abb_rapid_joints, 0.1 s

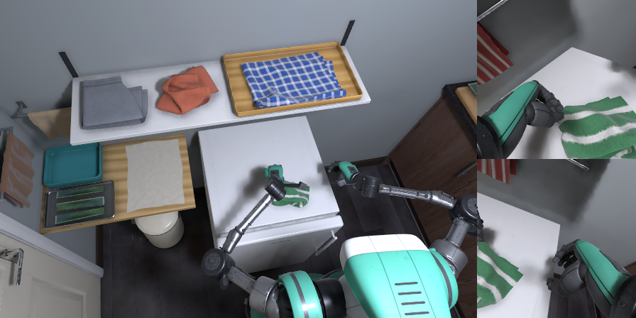R joints 99 59 -95 126 46 -66 92, 510 -116 118, 15 26 -96, 98 -16 11, 35, tips 15 22 124, 21 72 125, 4 72 125, -13 73 122, -27 74 110. L joints 58 45 -53 112 42 -68 50, 554 100 75, 7 -18 -98, -98 16 -10, 0, tips 15 -39 125, 21 -53 126, 4 -52 125, -12 -47 121, -28 -49 109. Torso joints 236. Base. Camera 19 432 1360, 45 -13 -88, -19 -98 4
T_ROB_R: MoveAbsJ [99.3,58.7,-95.1,126.3,46.2,-65.7,92.2], vmax, fine, tool0;
T_ROB_R: g_MoveTo 35.1;
T_ROB_R: Set_thumb [14.9,21.5,123.9];
T_ROB_R: Set_index [21.0,71.8,125.2];
T_ROB_R: Set_middle [3.9,71.5,125.5];
T_ROB_R: Set_ring [-12.8,72.5,121.9];
T_ROB_R: Set_little [-27.2,74.2,109.6];
T_ROB_L: MoveAbsJ [58.3,45.3,-53.4,111.7,42.2,-68.2,49.6], vmax, fine, tool0;
T_ROB_L: g_MoveTo 0.0;
T_ROB_L: Set_thumb [15.5,-38.5,125.1];
T_ROB_L: Set_index [21.1,-52.8,126.2];
T_ROB_L: Set_middle [3.7,-51.8,125.1];
T_ROB_L: Set_ring [-12.3,-47.0,121.5];
T_ROB_L: Set_little [-27.9,-49.0,109.5];
Set_torso [235.6];
Set_base [0.0,0.0,0.0];

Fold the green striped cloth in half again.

T_ROB_R: Set_middle [3.9,72.1,125.6];
T_ROB_R: Set_ring [-13.2,72.0,121.6];
T_ROB_R: Set_little [-27.3,73.9,109.6];
T_ROB_L: MoveAbsJ [58.2,45.6,-52.0,111.3,44.9,-65.7,47.9], vmax, fine, tool0;
T_ROB_L: Set_thumb [16.2,-52.3,120.5];
T_ROB_L: Set_index [20.3,-44.0,122.9];
T_ROB_L: Set_middle [4.4,-49.6,124.3];
T_ROB_L: Set_ring [-12.2,-46.9,121.5];
T_ROB_L: Set_little [-27.7,-49.7,109.4];
Set_base [-0.1,-0.2,0.0];
